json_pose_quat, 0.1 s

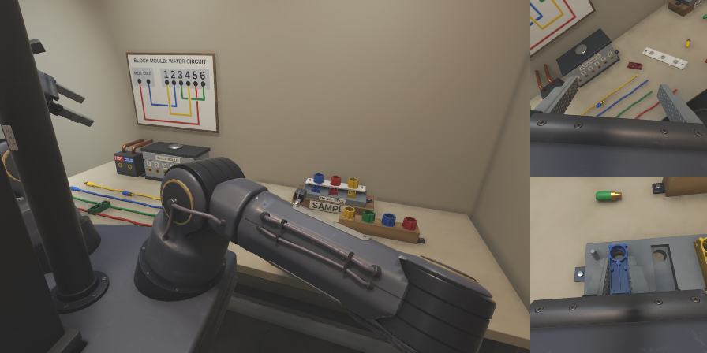R 331 -345 37, 73 -10 -68, -14 -99 0, 24. L 311 238 368, 74 -37 -56, -63 -69 -37, 110. Base. Camera -327 -375 491, 91 17 -38, 19 -98 2
{"right": {"position": [0.331, -0.345, 0.037], "rotation": [0.026, 0.913, -0.064, 0.401], "gripper": 0.024}, "left": {"position": [0.311, 0.238, 0.368], "rotation": [0.001, 0.791, -0.396, 0.467], "gripper": 0.110}, "base": [0.000, 0.000, 0.000]}

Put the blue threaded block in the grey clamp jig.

{"right": {"position": [0.331, -0.345, 0.034], "rotation": [0.024, 0.915, -0.066, 0.398], "gripper": 0.046}}
